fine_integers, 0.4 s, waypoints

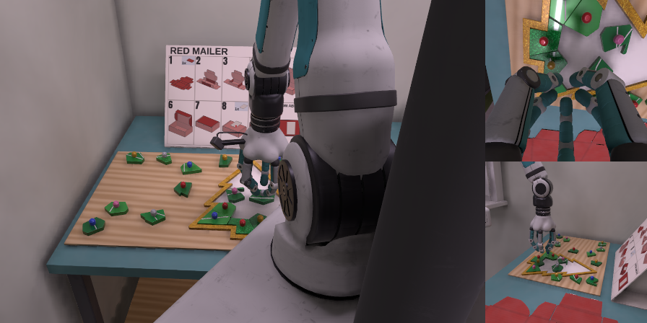R 327 -247 877, 0 0 -100, -15 -99 0, 24, tips 0 -21 147, 20 -6 147, 12 16 146, -12 16 147, -19 -6 147. Base. Camera -73 354 1412, 51 -67 -55, -80 -61 0
32714,-24721,87739,-31318,2340,-40,2442,0,-2060,14657,1961,-613,14656,1184,1647,14626,-1159,1597,14685,-1919,-640,14670,0,0,0

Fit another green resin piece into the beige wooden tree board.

35727,-30635,87668,-31387,-1251,-65,2473,0,-2072,14655,1994,-611,14657,1193,1679,14626,-1161,1625,14688,-1949,-659,14679,2,-16,0
